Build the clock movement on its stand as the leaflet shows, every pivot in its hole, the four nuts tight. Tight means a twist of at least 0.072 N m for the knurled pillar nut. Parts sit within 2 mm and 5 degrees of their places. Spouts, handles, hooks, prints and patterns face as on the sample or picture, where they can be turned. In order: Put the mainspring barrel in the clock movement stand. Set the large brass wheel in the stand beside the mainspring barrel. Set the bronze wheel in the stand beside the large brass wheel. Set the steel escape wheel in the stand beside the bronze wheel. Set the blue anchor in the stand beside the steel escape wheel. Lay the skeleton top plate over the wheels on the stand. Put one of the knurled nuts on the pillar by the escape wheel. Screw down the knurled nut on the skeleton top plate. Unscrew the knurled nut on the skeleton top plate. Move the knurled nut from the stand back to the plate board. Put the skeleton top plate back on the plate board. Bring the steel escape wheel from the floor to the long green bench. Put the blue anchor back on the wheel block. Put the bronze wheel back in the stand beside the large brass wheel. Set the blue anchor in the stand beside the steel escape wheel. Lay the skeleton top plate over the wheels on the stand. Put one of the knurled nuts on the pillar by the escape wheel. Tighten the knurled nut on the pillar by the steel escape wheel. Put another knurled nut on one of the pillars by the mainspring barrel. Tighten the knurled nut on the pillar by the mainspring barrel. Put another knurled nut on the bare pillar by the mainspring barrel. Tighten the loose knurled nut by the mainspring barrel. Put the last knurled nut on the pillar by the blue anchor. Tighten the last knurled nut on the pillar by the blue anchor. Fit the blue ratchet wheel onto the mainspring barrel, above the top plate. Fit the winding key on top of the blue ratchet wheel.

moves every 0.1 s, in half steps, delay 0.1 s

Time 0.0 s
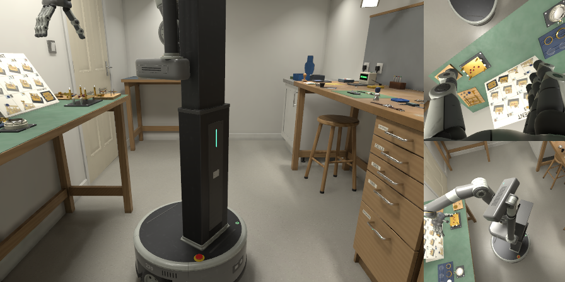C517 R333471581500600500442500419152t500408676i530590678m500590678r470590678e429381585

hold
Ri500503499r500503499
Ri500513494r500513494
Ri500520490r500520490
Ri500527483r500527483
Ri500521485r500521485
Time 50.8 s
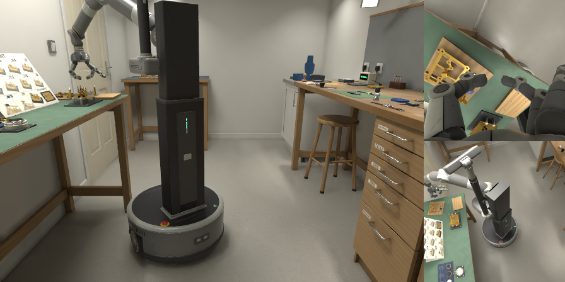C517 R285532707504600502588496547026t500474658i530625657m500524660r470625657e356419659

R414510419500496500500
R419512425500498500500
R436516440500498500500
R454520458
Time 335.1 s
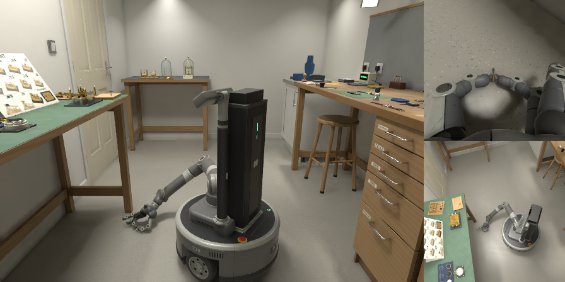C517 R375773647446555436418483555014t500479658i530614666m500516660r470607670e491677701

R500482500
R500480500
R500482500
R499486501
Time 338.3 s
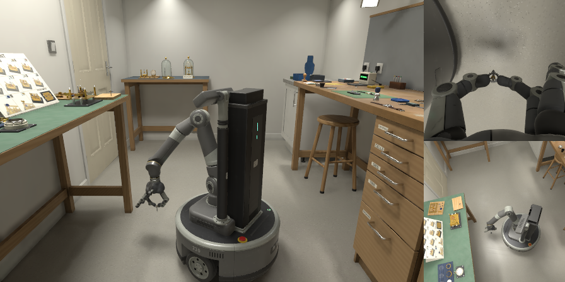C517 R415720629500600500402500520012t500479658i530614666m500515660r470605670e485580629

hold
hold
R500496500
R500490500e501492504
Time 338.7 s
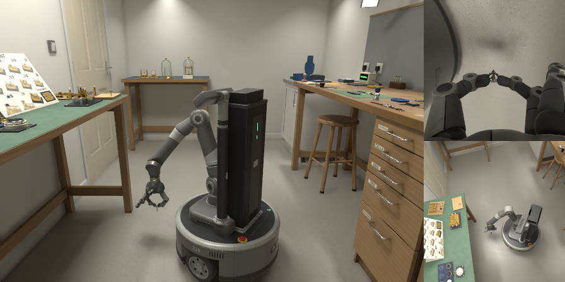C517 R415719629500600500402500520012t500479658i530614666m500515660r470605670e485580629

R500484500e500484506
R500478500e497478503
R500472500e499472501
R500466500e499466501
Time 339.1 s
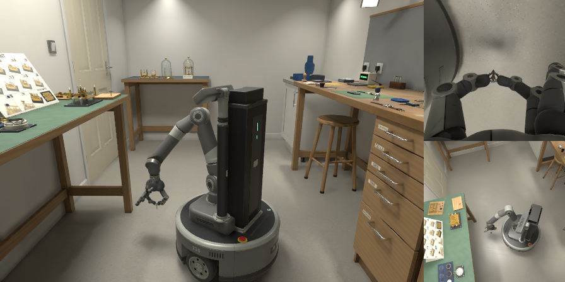C517 R415714629500600500402500520012t500479658i530614666m500515660r470605670e485575629

R500460500e500462500
R500456500e503458497
R500450500e506456494
R500450500e504456496
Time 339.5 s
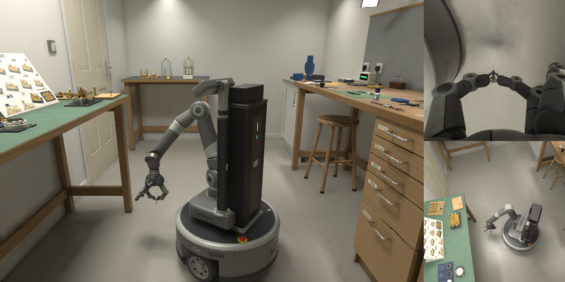C517 R415704629500600500402500520012t500479658i530614666m500515660r470605670e486566629

R500454500e501458499
R500460500e499460501
R500460500e499460501
R500460500e499460501
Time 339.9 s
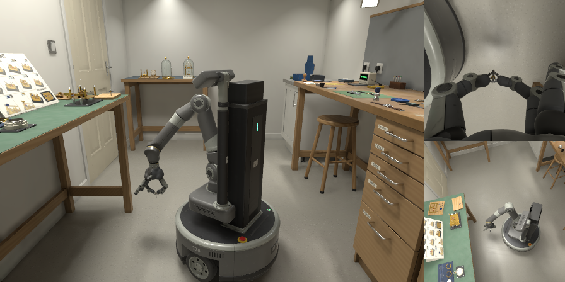C517 R415695629500600500402500520012t500479658i530614666m500515660r470605670e486556629

R500460500e500460500
R500462500e499462501
R500460500e500460500
R500460500e497460500
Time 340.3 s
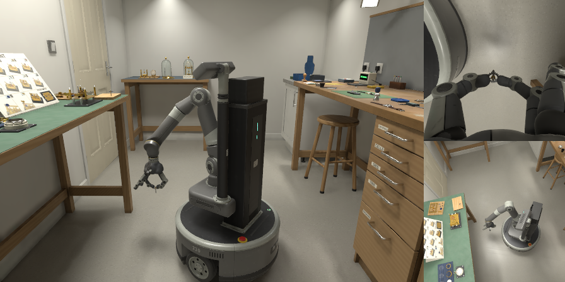C517 R415686629500600500402500520012t500479658i530614666m500515660r470605670e486548629

R500458500e499458499
R500460500e499460501
R501458501e500460500
R501458501e500460500
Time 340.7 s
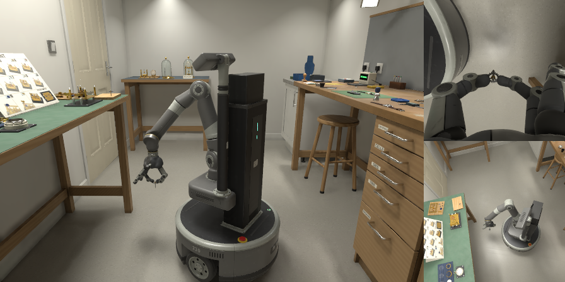C517 R415677629500600500402500520012t500479658i530614666m500515660r470605670e486538628

R500460500e499460501
R500462500e497462503
R500458500e500460500
R500458500e499460499
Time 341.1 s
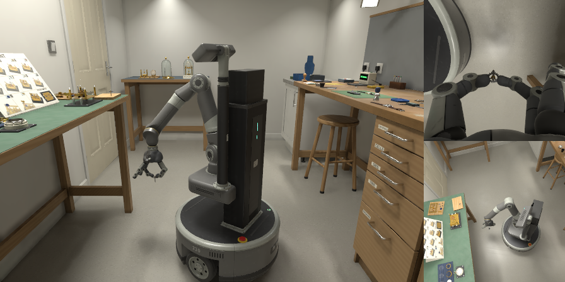C517 R415667629500600500402500520012t500479658i530614666m500515660r470605670e486529629

R500460500e497460500
R500458500e500460500
R500460500e500460500
R500462500e499460501
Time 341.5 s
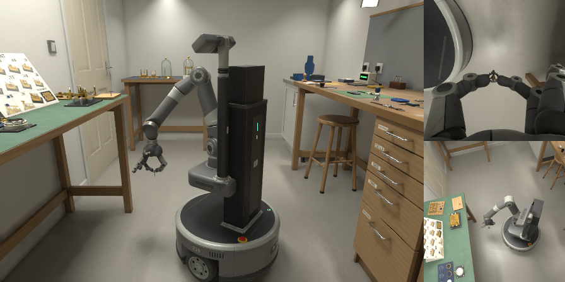C517 R415658629500600500402500520012t500479658i530614666m500515660r470605670e486520628

R500460500e499460501
R500456500e501458499
R500460500e500460500
R500460500e499460501
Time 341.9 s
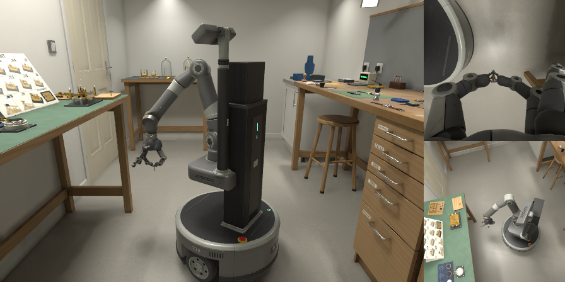C517 R415649629500600500402500520012t500479658i530614666m500515660r470605670e486511629

R500460500e499460501
R500460500e500460500
R500462500e500462500
R500462500e500462500
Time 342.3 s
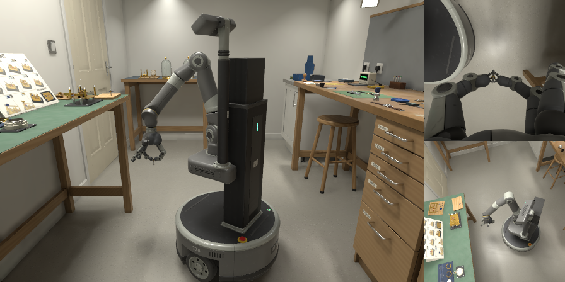C517 R415640629500600500402500520012t500479658i530614666m500515660r470605670e486502629

R500460500e500462500
R500460500e500460500
R500460500e500460500
R500462500e499460501
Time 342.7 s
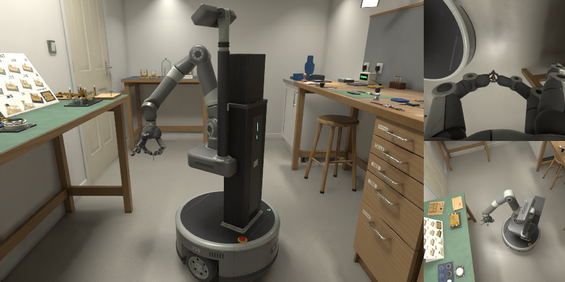C517 R415632629500600500402500520012t500479658i530614666m500515660r470605670e486493629

R500460500e500460500
R500460500e500460500
R500464500e497462503
R500472500e493464507
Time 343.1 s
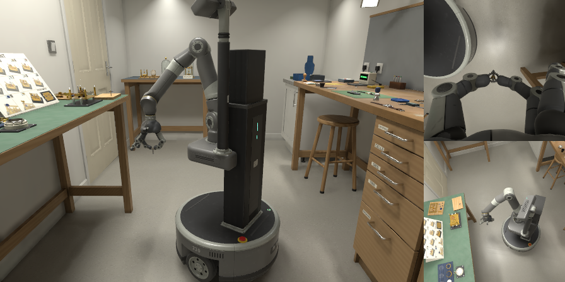C517 R415623629500600500402500520012t500479658i530614666m500515660r470605670e485485629

R500478500e493472504
R501484501e497482503
R500490500e500492500
R500496500
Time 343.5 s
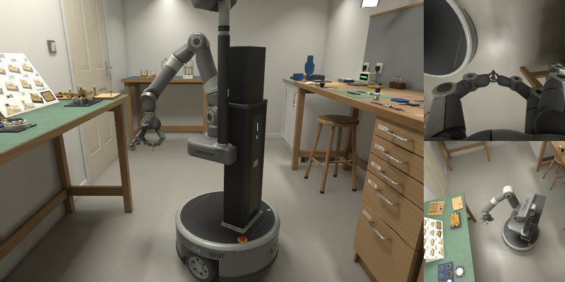C517 R415620629500600500402500520012t500479658i530614666m500515660r470605670e484480630

hold
hold
hold
R500496500
R500490500e500492500
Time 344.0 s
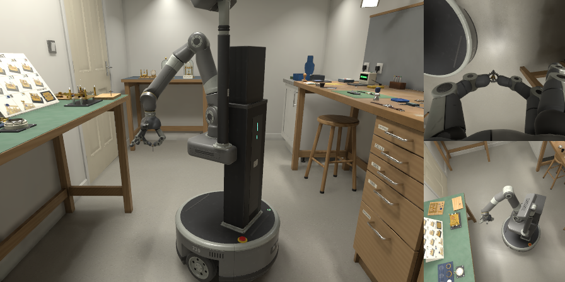C517 R415620629500600500402500520012t500479658i530614666m500515660r470605670e485480630

R500484500e499484501
R500478500e499478501
R500474500e500474500
R500466500e499466499
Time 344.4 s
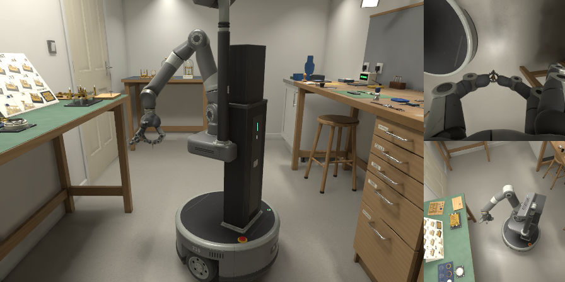C517 R415615629500600500402500520012t500479658i530614666m500515660r470605670e485476630

R500460500e499460499
R500456500e501458499
R500450500e504458496
R500448500e507456493
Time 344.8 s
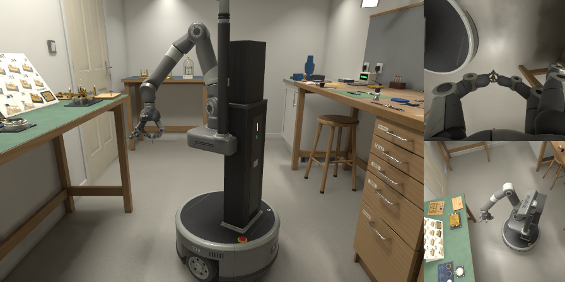C517 R415605629500600500402500520012t500479658i530614666m500515660r470605670e485466629

R500454500e503458497
R500462500e497460503
R501460501e499460501
R503458500e500460500
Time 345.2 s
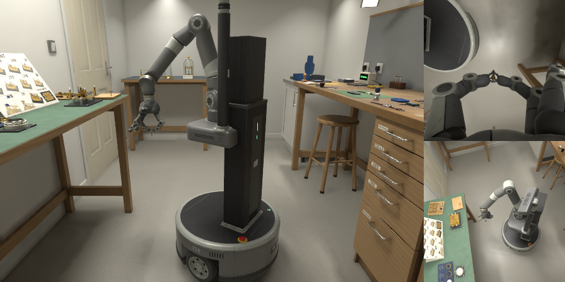C517 R415595629500600500402500520012t500479658i530614666m500515660r470605670e486457629

R501458499e500460500
R500462500e497460503
R500460500e499460501
R500456500e501460499
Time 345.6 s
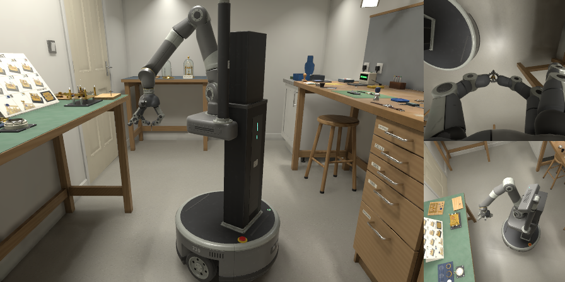C517 R415586629500600500402500520012t500479658i530614666m500515660r470605670e486448629

R500458500e500460500
R500458500e499460499
R500460500e499460499
R500460500e499460501
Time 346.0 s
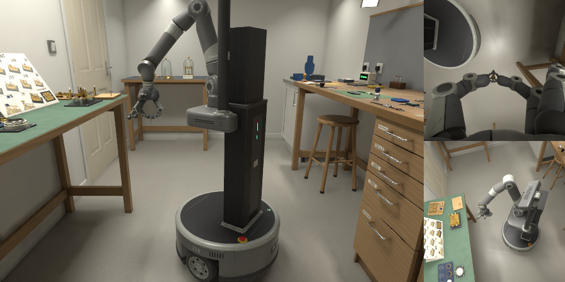C517 R415577629500600500402500520012t500479658i530614666m500515660r470605670e486439628

R500462500e497460503
R500458500e500460500
R500458500e500460500
R500460500e499460501
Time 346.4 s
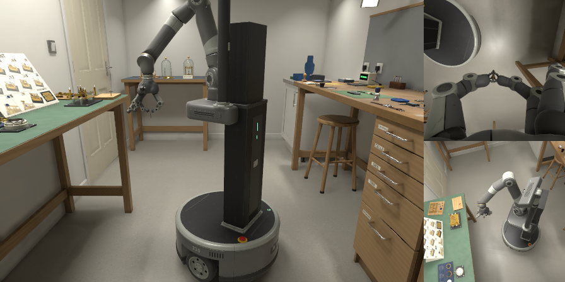C517 R415568629500600500402500520012t500479658i530614666m500515660r470605670e486430629

R500458500e500460500
R500458500e501460499
R500460500e499460499
R500462500e496460501
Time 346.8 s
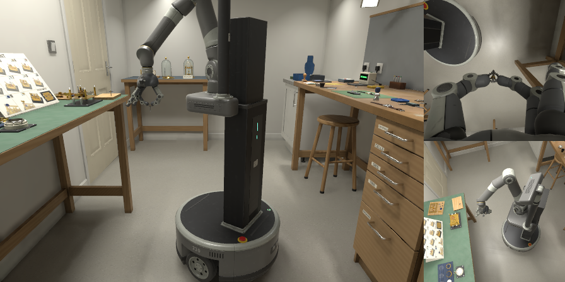C517 R415559629500600500402500520012t500479658i530614666m500515660r470605670e486421628

R500460500e499460501
R501460501e499460501
R500456500e501458499
R500458500e500460500
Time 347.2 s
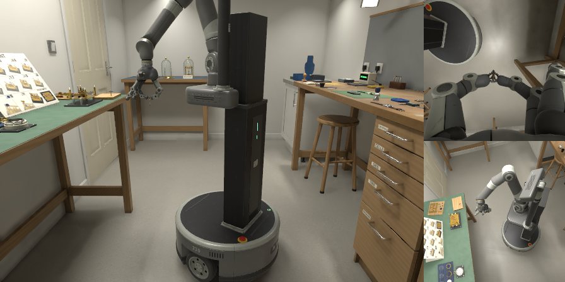C517 R415550629500600500402500520012t500479658i530614666m500515660r470605670e486411629

R500460500e499460501
R500458500e500458500
R500458500e500458500
R500458500e500460500
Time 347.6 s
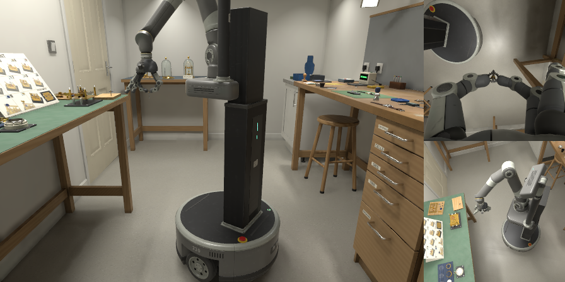C517 R415540629500600500402500520012t500479658i530614666m500515660r470605670e486402629

R500460500e500460500
R500460500e500460500
R500460500e499460501
R501460501t500503498m500497499e499460501
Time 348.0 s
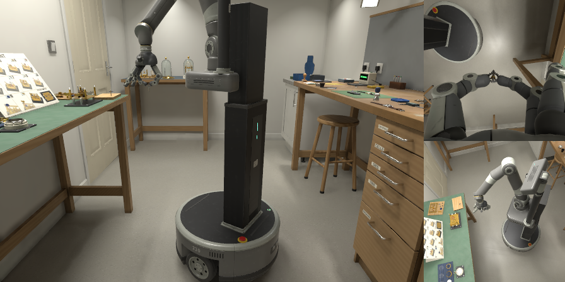C517 R415531629500600500402500520012t500479658i530614666m500515660r470605670e486393629

R500460500e499460501
R500462500e499460501
R500466500e494462503
R500472500e491466506
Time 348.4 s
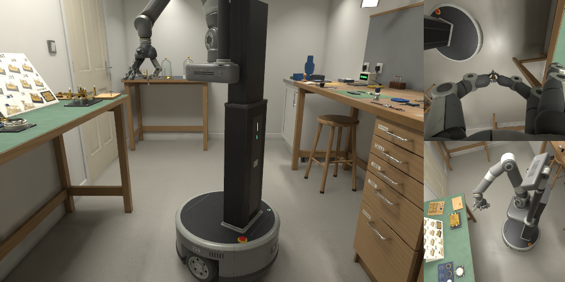C517 R415523629500600500402500520012t500480658i530614666m500516661r470605670e485384629

R500478500e496474504
R500486500e499484501
R500492500
hold
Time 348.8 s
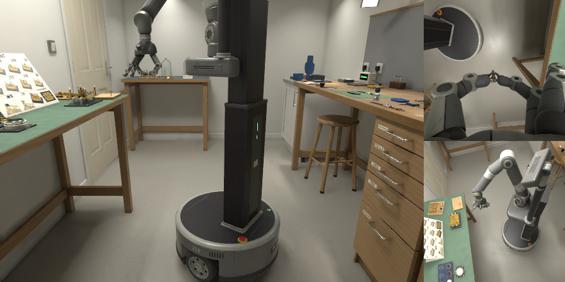C517 R415520629500600500402500520012t500480658i530614666m500516661r470605670e484380630

hold
hold
B502500500
B509500500
B520500500
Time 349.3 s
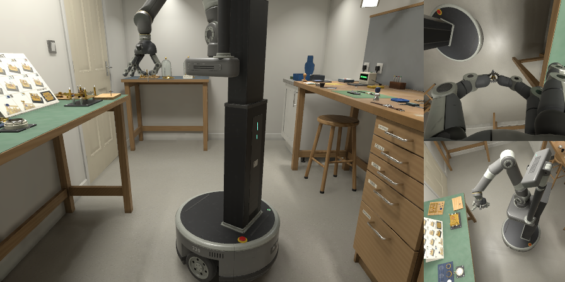C517 R414520629500600500402500520012t500480658i530614666m500516661r470605670e483380630

B532500500
B542500500
R499500501 B550500500
B556500500
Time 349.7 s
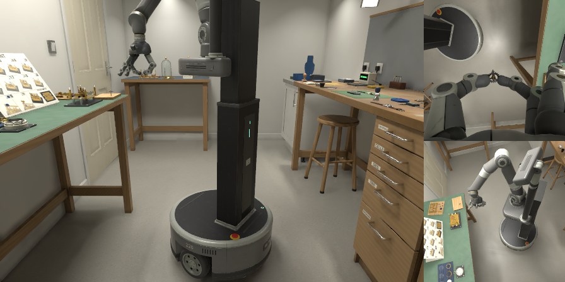C517 R401520638500600500402500520012t500480658i530614666m500516661r470605670e469380640

B561500500
B564500500
B565500500
B564500500
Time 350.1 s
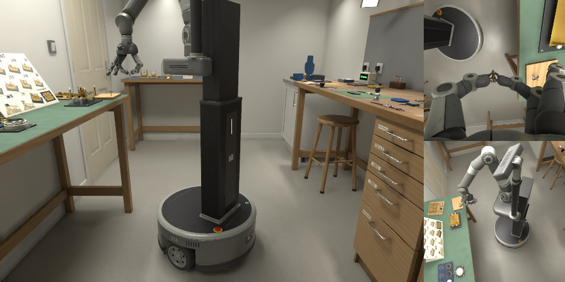C517 R379520653500600500402500520012t500480658i530614666m500516661r470605670e445380656

B560500500
B555500500
B549500500
B540500501
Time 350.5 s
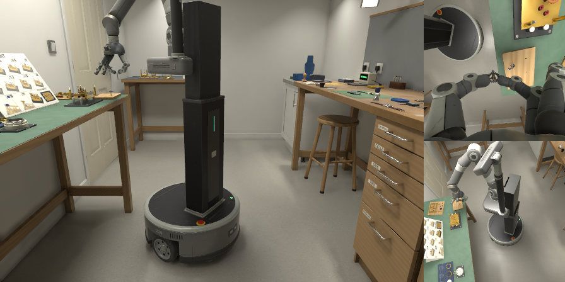C517 R357520668500600500402500520012t500480658i530614666m500516661r470605670e425380669

B530500501
B519500500
hold
hold
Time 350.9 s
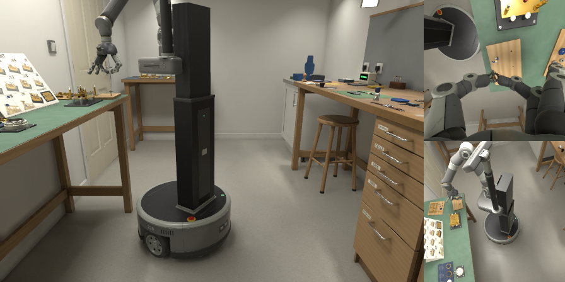C517 R347520674500600500402500520012t500480658i530614666m500516661r470605670e417380675

hold
hold
hold
hold
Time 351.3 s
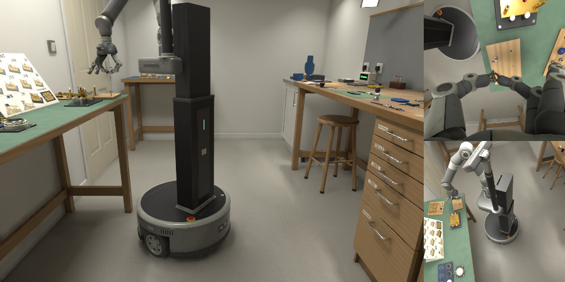C517 R347520674500600500402500520012t500480658i530614666m500516661r470605670e417380674

hold
R492498486
R482496467t500502499m500496497
R471492444
